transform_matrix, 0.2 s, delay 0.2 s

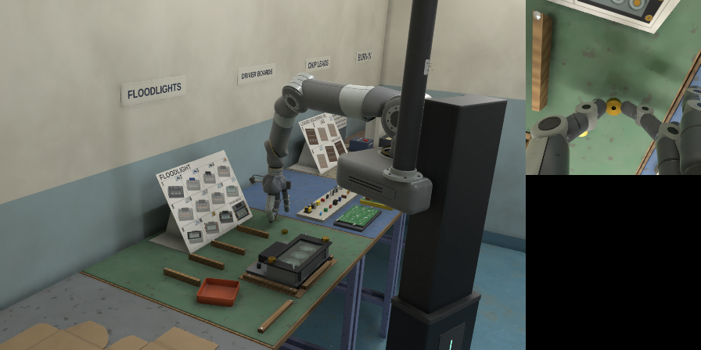R 719 -80 46, 0 0 -100, 58 -81 1, 19, tips 0 -22 176, 30 105 172, 0 21 178, -30 97 175. Base. Camera -789 1114 830, 76 -57 -31, -59 -81 4
matrix: 0.811 0.585 0.004 0.719 0.585 -0.811 -0.004 -0.080 0.001 0.006 -1.000 0.046; gripper: 0.019; thumb: 0.000 -0.022 0.176; index: 0.030 0.105 0.172; middle: 0.000 0.021 0.178; ring: -0.030 0.097 0.175
base: 0.000 0.000 0.000

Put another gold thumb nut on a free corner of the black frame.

matrix: 0.820 0.572 0.007 0.643 0.572 -0.820 -0.003 -0.065 0.004 0.006 -1.000 0.083; gripper: 0.005; thumb: 0.000 -0.011 0.172; index: 0.030 0.108 0.170; middle: 0.000 0.003 0.171; ring: -0.030 0.095 0.176
